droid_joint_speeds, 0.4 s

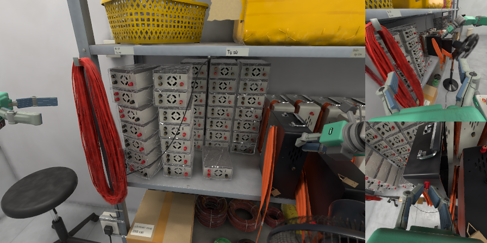R joints 130 95 60 133 60 59 84, 477 -463 239, 79 2 -61, -37 -78 -50, 12. L joints 141 28 14 90 56 -65 62, 575 182 370, 13 -98 -17, -99 -14 5, 116. Torso joints 231. Base. Camera 132 -23 517, 88 -21 -42, -23 -97 0

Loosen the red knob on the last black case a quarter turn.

[0.01, -0.31, 0.01, 0.01, -0.09, 0.50, -0.10, 1.00, 0.00, 0.00, 0.00, 0.00, 0.00, 0.00, 0.00, 0.00, 0.000, 0.000, 0.000, 0.000]
